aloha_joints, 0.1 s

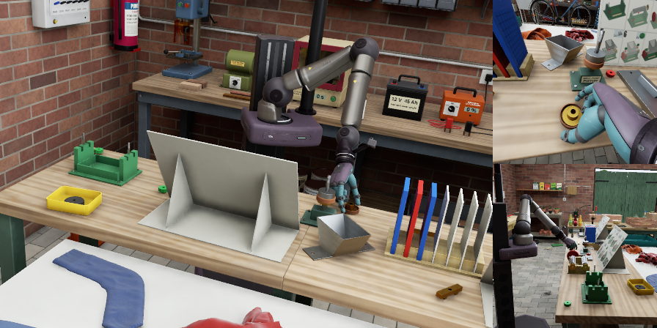R joints -70 57 -51 116 -4 -4 111, 544 163 21, 38 31 -87, 62 -78 0, 48, tips 15 4 125, 15 90 125, 6 44 74, -10 40 66, -21 39 60. Torso joints 697. Base. Camera 1991 -454 733, -91 17 -37, 15 98 9
[-1.226, 0.988, -0.883, 2.017, -0.062, -0.070, 1.934, 0.50, 0.015, 0.004, 0.125, 0.015, 0.090, 0.125, 0.006, 0.044, 0.074, -0.010, 0.040, 0.066, -0.021, 0.039, 0.060, 0.697, 0.000, 0.000, 0.000]

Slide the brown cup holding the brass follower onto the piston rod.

[-1.220, 1.004, -0.877, 2.013, -0.054, -0.080, 1.938, 0.50, 0.015, 0.003, 0.125, 0.015, 0.089, 0.125, 0.006, 0.043, 0.074, -0.010, 0.040, 0.066, -0.021, 0.039, 0.060, 0.697, 0.000, 0.000, 0.001]
